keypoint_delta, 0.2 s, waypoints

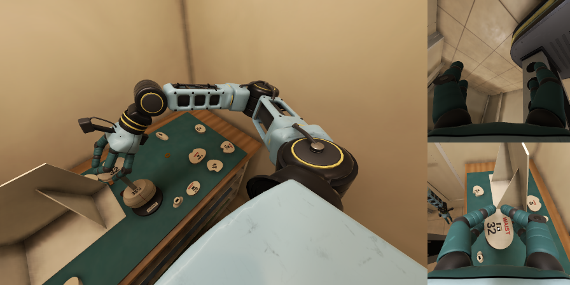R -282 327 187, -63 64 -44, -60 -4 80, 6, tips 19 -12 129, 19 11 129, -19 32 131, -19 -33 131. L -109 974 -374, 39 90 -20, 8 19 98, 112, tips 19 66 131, 19 -66 131, -19 -66 131, -19 66 131. Base. Head -46 50. Camera 1478, 0 77 64, 100 0 0

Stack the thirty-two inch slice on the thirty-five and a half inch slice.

R501505501498499499498499500t500500500i500501500m500492498r500509499 L500500500500500500500500500 B500500500
